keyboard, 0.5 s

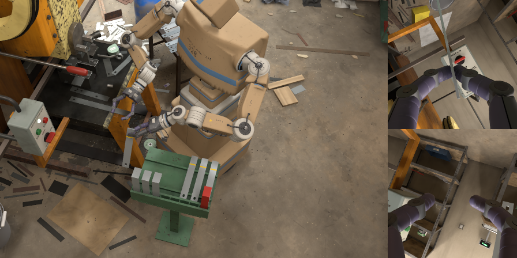R -290 1550 1120, -55 41 -72, 83 33 -45, 42, tips 0 -30 146, 0 29 146. L -198 1406 917, -89 43 -13, -9 -47 -88, 0, tips 0 7 145, 0 -5 145. Base. Camera 1655, 4 83 56, 100 -5 0

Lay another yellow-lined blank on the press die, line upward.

R> x1 L> a41 r8 w24 i18 q10
